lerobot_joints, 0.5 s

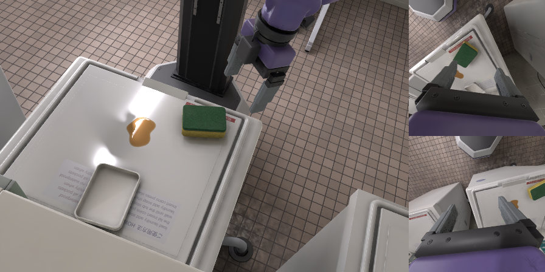R joints 151 27 52 109 -13 -91 83, 413 -95 219, 0 0 -100, 0 100 0, 94. L joints 139 63 51 111 -41 -93 29, 485 270 159, 14 -12 -98, 64 76 0, 86. Torso joints 635. Camera 960 330 683, -54 -14 -83, -39 91 11
{"right_j1.pos": 151.5, "right_j2.pos": 27.4, "right_j3.pos": 51.5, "right_j4.pos": 109.3, "right_j5.pos": -13.2, "right_j6.pos": -90.8, "right_j7.pos": 83.2, "right_grip.pos": 100, "left_j1.pos": 138.7, "left_j2.pos": 62.5, "left_j3.pos": 51.2, "left_j4.pos": 111.3, "left_j5.pos": -41.2, "left_j6.pos": -93.3, "left_j7.pos": 28.9, "left_grip.pos": 91, "t1.pos": 635.0}

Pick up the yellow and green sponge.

{"right_j1.pos": 151.5, "right_j2.pos": 27.4, "right_j3.pos": 51.5, "right_j4.pos": 109.3, "right_j5.pos": -13.2, "right_j6.pos": -90.8, "right_j7.pos": 83.2, "right_grip.pos": 100, "left_j1.pos": 129.2, "left_j2.pos": 66.3, "left_j3.pos": 53.5, "left_j4.pos": 115.1, "left_j5.pos": -47.9, "left_j6.pos": -80.9, "left_j7.pos": 4.1, "left_grip.pos": 91, "t1.pos": 635.0}
